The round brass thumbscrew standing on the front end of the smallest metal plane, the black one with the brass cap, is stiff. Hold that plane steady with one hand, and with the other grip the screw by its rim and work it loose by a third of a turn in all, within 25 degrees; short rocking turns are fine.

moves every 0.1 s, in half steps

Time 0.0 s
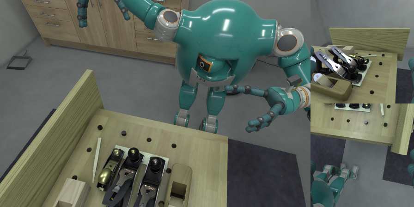C552 R456570390513590458401516504126t500425646i512574647m488574647e446567470 L556599324401507490491513599126t500575645i512426647m488426647e663648350

Rt500501500i500499500m500499500 Lt500499500i500501500m500501500
R500504496501506497500t500509500i500491500m500491500 L493502499499500498500t500495500i500505500m500505500
R501512487504516494500t500512500i500488500m500488500 L481504495497500497500i500505500m500505500
R502528473509534485500t500511500i500489500m500489500 L458510488493498494500t500495500i500505500m500505500
R503546455513552479500t500508499i500490499m500490499 L431514481489498489500t500496500i500504500m500504500
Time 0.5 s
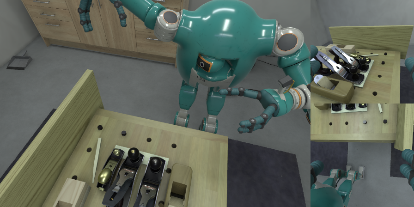C552 R457574386512591460405523523107t500437646i512561647m488561647e446566469 L550600323401510489490517598120t500569646i512432647m488432647e660647347

R504560442518564475500t500507500i500489500m500489500 L410520477486498488500t500496500i500505500m500505500
R503570431517570473500t500506500i500489500m500489500 L395524473486498487500i500504500m500504500
R504574427517574473500t500506500i500488500m500488500 L387526470487498484500t500497500i500504500m500504500
R504574427516574476500t500507500i500489500m500489500 L385526471485500485500t500497500i500504500m500504500
R504574429515574479500t500508500i500489500m500489500 L387528470486500487500t500497500i500504500m500504500e402482474
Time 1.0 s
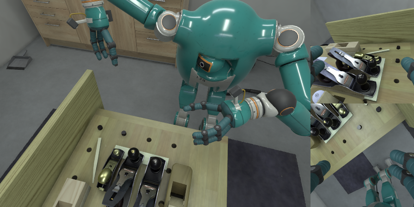C552 R458593367510594468447532579080t500447646i512545647m488545647e442565457 L521607315403521486493531595108t500564646i512439647m488439647e638641336

R504572429515574479500t500508500i500488500m500488500 L390530471486498487500t500497500i500504500m500504500
R504572429515574479500t500509500i500488500m500488500e445608380 L390532471487498486500t500497500i500504500m500504500
R504574427513576479500t500509500i500488500m500488500 L387532470487500486500t500497500i500504500m500504500
R505572426514576483500t500509500i500488500m500488500 L387534470485502485500t500497500i500504500m500504500
R506574428514576483500t500510500i500488500m500488500 L389534469485500485500t500497500i500504500m500504500
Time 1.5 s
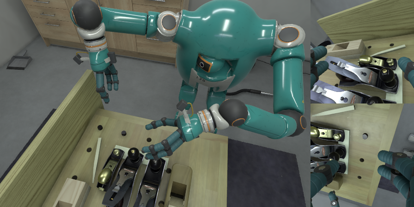C552 R459614348508597475517523596051t500460646i512528647m488528647e431587429 L491616307407532484499544590098t500559646i512444647m488444647e612633332

R505574426513578484500t500512500i500494500m500494500 L391538468487500486500t500497500i500504500m500504500
R503572429513578486500t500512500i500494500m500494500 L394542471487502486500t500497500i500504500m500504500
R503568436513578486500t500513500 L404542473485502485500t500496500i500504500m500504500
R504562444512578488500t500502499i500497499m500497499 L416542475485502485500t500496500i500505500m500505500
R505552450511576489500t500506498i500494498m500494498 L430542478487502486500t500496500i500505500m500505500
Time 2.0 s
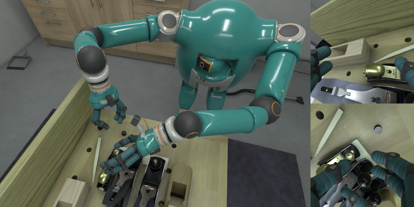C552 R460632331506598483579506562029t500474646i512520646m488520646e434599409 L465628300412543481509554583087t500554646i512450647m488450647e587621336

R504546457511570491500t500502500i500499500m500499500 L444540480490502487500t500496500i500505500m500505500
R502538464508558492500t500508498i500496499m500496499 L459538485492500491500i500505500m500505500
R502530473505540496500t500511497i500493498m500493498 L471534488493500494500t500496500i500505500m500505500
R501522482504524498500t500501500i500501500m500501500 L483530492496500495500t500496500i500505500m500505500
R502514488502510499500t500498502i500504501m500504501 L492518497t500496500i500505500m500505500
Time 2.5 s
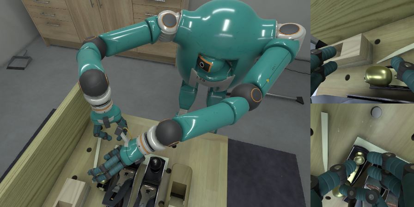C552 R460641323505599488597499526016t500482644i512515645m488515645e438604400 L456637297415548479514559580075t500549646i512457647m488457647e572614345

R499506494 L499512498t500496500i500505500m500505500
Lt500496500i500505500m500505500
R500500500 L500502500t500496500i500505500m500505500
Lt500496500i500505500m500505500
Lt500496500i500505500m500505500
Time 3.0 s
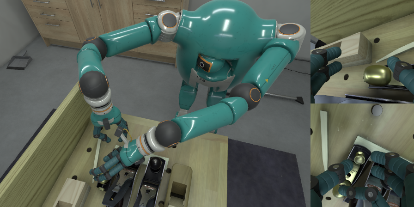C552 R460642323505599487597499526024t500479646i512520646m488520646e438605399 L456638297415548479514558580064t500544646i512463647m488463647e571614345

Lt500495500i500505500m500505500
Lt500495500i500505500m500505500
Lt500495500i500505500m500505500
Lt500495500i500505500m500505500
Lt500495500i500505500m500505500
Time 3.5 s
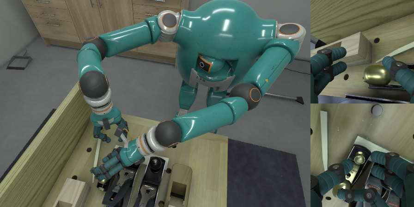C552 R460642323505599487597499526024t500479646i512520646m488520646e438605399 L456638297415548479514558580049t500536646i512471647m488471647e571614345

Lt500495500i500505500m500505500
Lt500495500i500505500m500505500
Lt500494500i500505500m500505500
Lt500494500i500505500m500505500
Lt500494500i500505500m500505500
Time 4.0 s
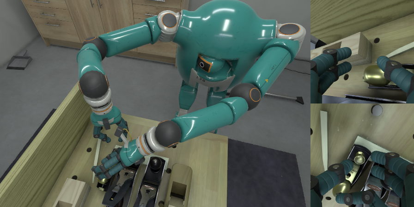C552 R460642323505599487597499526024t500479646i512520646m488520646e438605399 L456638297415548479514558580033t500528646i512478647m488478647e571614345

Lt500494500i500505500m500505500
Lt500494500i500505500m500505500
Lt500494500i500505500m500505500
Lt500494500i500505500m500505500
Lt500494500i500506500m500506500
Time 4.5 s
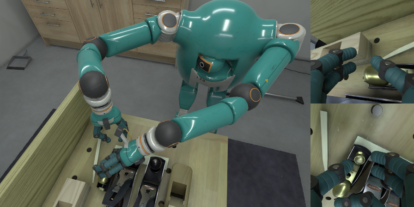C552 R460642323505599487597499526024t500479646i512520646m488520646e438605399 L456638297415548479514558580018t500520646i512485647m488485647e571614345

Lt500494500i500506500m500506500
Lt500494500
Li500501500m500501500
Lt500495498i500504498m500504498
Re498482505 Lt500497500i500501500m500501500
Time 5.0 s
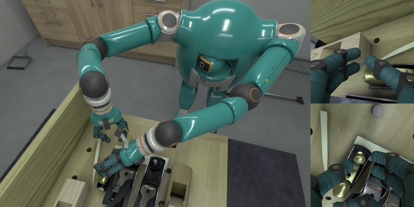C552 R460642323505599487597499526024t500479646i512520646m488520646e438605399 L456638297415548479514558580004t500512645i512491646m488491646e571614345

Re495468509
R500500500e496464510
Re498476505
hold
hold
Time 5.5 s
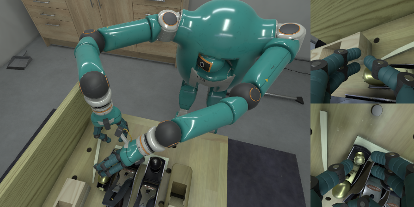C552 R460642323504599487597499526024t500479646i512520646m488520646e438598401 L456638297415548479514558580003t500511646i512490647m488490647e571614346

hold
hold
hold
R499508494 L501506497
R501516487 L501512493499502498500
R500524480 L501518491
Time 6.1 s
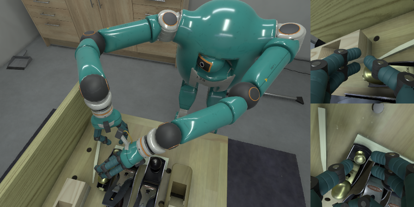C552 R460643321505599487597499526024t500479646i512520646m488520646e438599400 L457639296415549479514559580003t500511646i512490647m488490647e571614346

R500526478 L499518494499504498500
R500528480 L501522493
R499528483 L502522495
R501528487 L501522497
R501526491 L501520497
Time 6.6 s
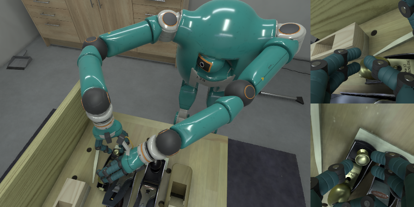C552 R460651317505599488597499526024t500479646i512520646m488520646e440603396 L457645295415549481516559579003t500511646i512490647m488490647e568614349

R500520496 L500516500
R499514498 L500512500
Lt500501500
hold
hold
R500502500t500506500i500496500m500496500 L501506497t500503501
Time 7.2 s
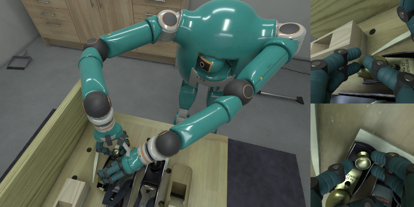C552 R460654316504599487597499526024t500479646i512520646m488520646e440604395 L457647295415549481516559579002t500509645i512490647m488490647e567614350

Lt500504501
R500502500t500506500i500496500m500496500
Rt500500499i500496500m500496500 L501506497t500505501
R502502499i500496500m500496500
Ri500495500m500495500 Lt500505502
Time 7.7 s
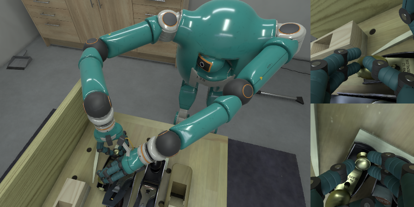C552 R460654316504599487597499526016t500481645i512515647m488514647e440604396 L457647295415549481516559579002t500509644i512490647m488490647e567614350

R499502498t500504499i500499500m500499500
R499502498t500510497i500497498m500497498 Lt500506503
R499502498497496499500t500515495i500493497m500494497
R499502498497488499500t500514495i500491496m500492496 Lt500506503
R500502500497478499500
R500502500497468499500 Lt500506503
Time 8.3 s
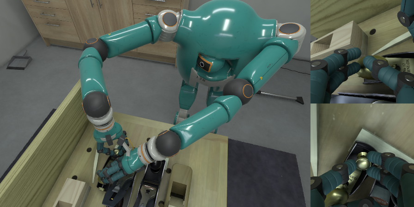C552 R460654316506599486594499534012t500484645i512514646m488513646e440604396 L457647295415549481516559579003t500510645i512490647m488490647e567614350

R499502498497456499500m500493498 Lt500507502
R499502498497444497500
R499502498494434496500
R499504498492428497500
R498504496492430497500
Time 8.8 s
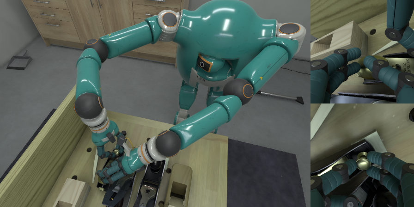C552 R460655316516598488563500577012t500484645i512514646m488513646e440606396 L457647295415549481516559579003t500511645i512490647m488490647e567614350

R498502496494438496500
R498502496496450495500
R498504496497462497500 Lt500507503
R499504498497474497500
R499502498497484499500
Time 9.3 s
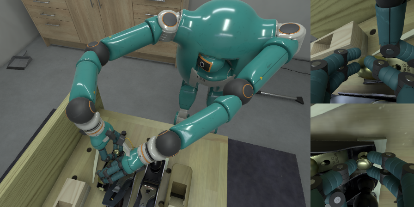C552 R460655316524597492526501597012t500484645i512515646m488513646e441607394 L457647295415549481516559579004t500511646i512490647m488490647e567614350

R499502498500492500500
hold
Lt500506502
hold
Rt500509497i500492498m500494498
Rt500503499i500497499m500498499
R499502498500504500500t500499500i500501500m500501500
R499500498501520502500t500498500i500502500m500502500
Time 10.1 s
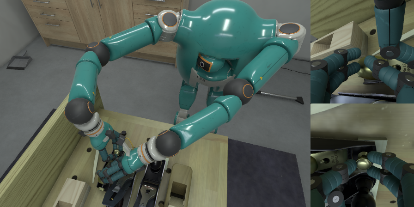C552 R460655316524597493523501597014t500483645i512516646m488514646e442607394 L457647295415549481516559579004t500511646i512490647m488490647e567614350

R499500498504540505500t500497500i500503500m500503500
R500498500507566506500t500497500i500503500m500503500 Lt500506501
R501498502508588508500
R501498502509600507500
R503498501509598505500m500502500 L502508499
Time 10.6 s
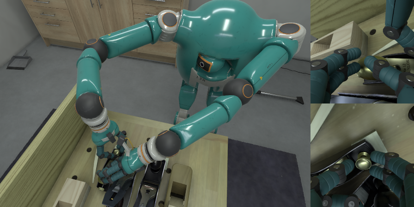C552 R460654316512598487577499564021t500480645i512519646m488518646e440605396 L457647295415549481516559579004t500512645i512490647m488490647e567613350

R502500499507578501500m500502500 Lt500505502
R500502500504554500500t500499500
R500502500503530501500
hold
hold
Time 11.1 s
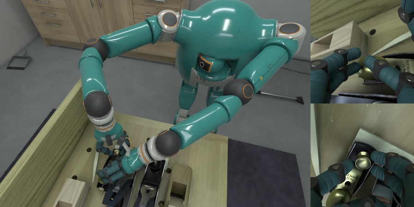C552 R460654316504599486597499525023t500479646i512520646m488519646e440604396 L457647295415549481516559579004t500512645i512490647m488490647e567614350

hold
Rt500505500i500495500m500496500
Lt500504502
Rt500505500m500496500
Rt500501500i500495500m500496500
Ri500499500m500496500 Lt500504502
Rm500496501
Rt500502499i500498499m500500499
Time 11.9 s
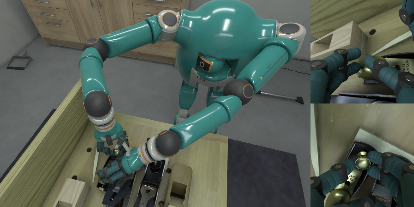C552 R460654316504599487597499526014t500483645i512515647m488514646e440604396 L457647295415549481516559579004t500511646i512490647m488490647e567614350

Rt500507497i500494498m500497498
Rt500511496i500491497m500494497
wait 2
R502504499
hold
Rt500510496i500491497m500494498
Rt500512496m500493498
Rt500513495i500490496m500493497
R499504498502496499500
R499504498499492498500
R500504500499484498500
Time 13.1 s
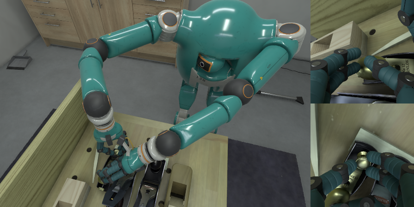C552 R460654316505599486596499529011t500484645i512514646m488511645e440604396 L457647295415549481516559579004t500511646i512490647m488490647e567614350

R500504500497474499500
R499506498497460499500
R499506498497446499500i500489496m500496499 Lt500504501
R499506498495436498500
R499508498494428496500
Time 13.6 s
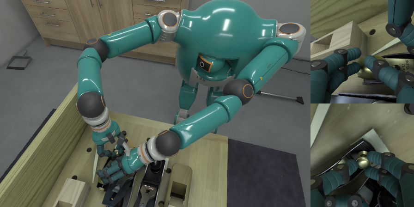C552 R460654316512598486577499563010t500485645i512515647m488510645e440605396 L457647295415549481516559579004t500511645i512490647m488490647e567614350

R499508498494428496500
R498508496494432496500t500510496i500487495
R498508496496440495500
R498508496496452495500
R498508496497466497500
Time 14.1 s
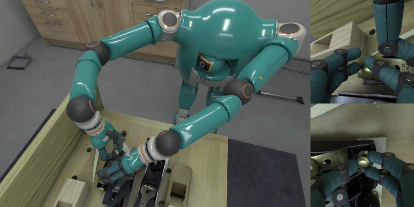C552 R460654316524597492528501596009t500486644i512515647m488510645e441607394 L457647295415549481516559579004t500511645i512490647m488490647e567614350

R499508498497478499500
R499508498500486500500
hold
Rt500504499i500490496m500500501
Rt500501500i500492497m500502501
hold
Ri500496499m500501501 L503504497t500513502i500492500m500492500
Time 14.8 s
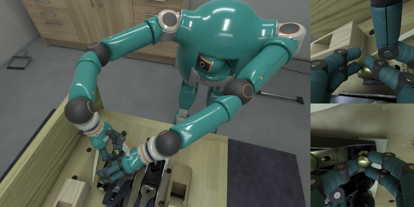C552 R460654316525597493520502598010t500486645i512515647m488511645e442607393 L457647295415549481516559579004t500511645i512490647m488490647e567614350

Rt500501500i500499500m500499500 L505500496t500519501i500488500m500488500
R499504498t500499500i500501500m500501500 L507490495t500520500
R498498501t500497500i500502500m500503500 L511480495t500516500
R497486508t500496500i500503500m500505500 L515468494t500510500
R494468518t500491500i500508499m500511500 L520456496502502499500t500497500
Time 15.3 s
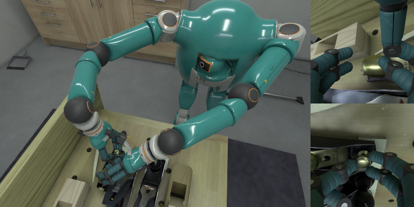C552 R460653316524597494520501598015t500483645i512518647m488513645e441606394 L459642294415549481516559579036t500532646i512479647m488479647e571615346

R495456528i500507500m500510501 L522452501t500492500
R495452539t500494501i500505500 L525454502500500500500t500491500e535506474
R495452544m500504501 L526460504
R494454546 L525460502
R495460544m500502501 L523466503
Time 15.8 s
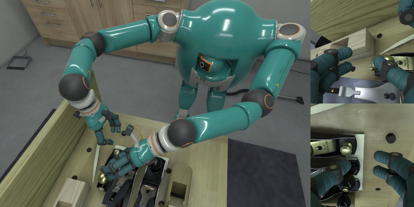C552 R459641325524597493520502598031t500475645i512524647m488522646e437600402 L465631294415549481516558580028t500524646i512478647m488478647e580615339

R495468539 L519474505
R497476529 L515482505
R497486519 L510488502
R499494509 L503494501
R499498503 L500498500
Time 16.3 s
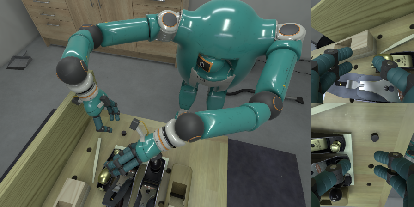C552 R458634333524597493520502598032t500475646i512524647m488524647e434597408 L469625295415550481516558580028t500523646i512478647m488478647e584614336

R500500500
hold
hold
hold
hold
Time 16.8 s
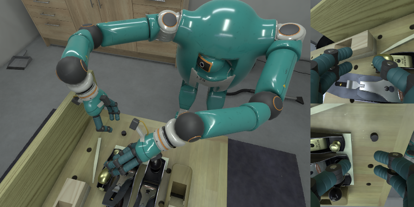C552 R458634333524597493520502598032t500475646i512524647m488524647e434597408 L469625295415549481516558580028t500523646i512478647m488478647e584614336

hold
hold
hold
hold
hold
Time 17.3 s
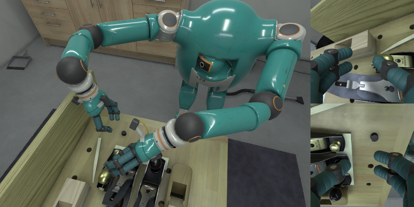C552 R458634333524597493520502598032t500475646i512524647m488524647e434597408 L469625295415549481516558580028t500523646i512478647m488478647e584614336

done
